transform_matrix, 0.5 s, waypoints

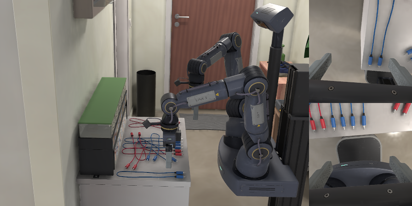R 307 -35 155, 0 0 -100, 0 -100 0, 110. L 434 338 115, 0 0 -100, 0 -100 0, 110. Base. Camera 471 1699 858, 1 -93 -36, -100 -2 1
right matrix: 1.000 0.000 -0.002 0.307 0.000 -1.000 0.000 -0.035 -0.002 0.000 -1.000 0.155; gripper: 0.110
left matrix: 1.000 0.000 -0.001 0.434 0.000 -1.000 -0.001 0.338 -0.001 0.001 -1.000 0.115; gripper: 0.110
base: 0.000 0.000 0.000

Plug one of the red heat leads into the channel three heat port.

right matrix: 0.973 -0.210 0.091 0.348 -0.209 -0.978 -0.023 -0.042 0.094 0.003 -0.996 0.146; gripper: 0.070
left matrix: 1.000 0.000 -0.001 0.434 0.000 -1.000 -0.001 0.338 -0.001 0.001 -1.000 0.114
